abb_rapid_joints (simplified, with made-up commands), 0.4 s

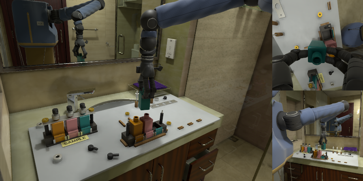R joints 116 47 -127 104 -70 14 -9, 752 -364 998, -3 1 -100, -89 46 3, 45, tips 0 -36 161, 15 31 160, -15 31 160. Torso joints 737. Base. Camera 192 242 1348, 67 -65 -37, -68 -73 6
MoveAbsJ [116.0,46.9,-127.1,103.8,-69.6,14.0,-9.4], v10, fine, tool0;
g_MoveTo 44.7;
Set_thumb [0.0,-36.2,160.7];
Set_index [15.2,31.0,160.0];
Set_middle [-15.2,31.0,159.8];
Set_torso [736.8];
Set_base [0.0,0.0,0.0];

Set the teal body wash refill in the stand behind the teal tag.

MoveAbsJ [117.2,51.6,-130.0,112.2,-68.6,10.8,-25.2], v200, fine, tool0;
g_MoveTo 30.1;
Set_thumb [0.0,-26.3,156.6];
Set_index [15.2,22.6,157.4];
Set_middle [-15.2,23.5,158.0];
